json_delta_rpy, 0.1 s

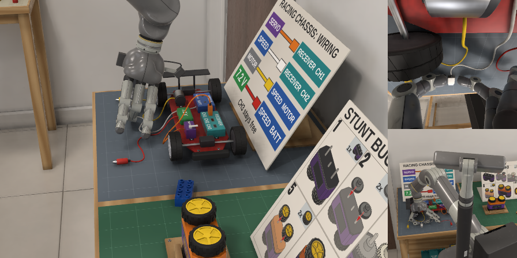R 616 75 808, -31 2 -95, -34 -93 9, 20, tips 0 -23 158, 30 125 157, 0 20 160, -30 125 157. Camera 191 -1081 1456, 40 77 -49, 89 -46 0

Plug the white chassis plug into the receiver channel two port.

{"arm": {"grip": 0.10, "thumb": {"thumb_x": 0.0, "thumb_y": 4.0, "thumb_z": -0.1}, "middle": {"middle_x": 0.0, "middle_y": -4.1, "middle_z": 0.1}}}
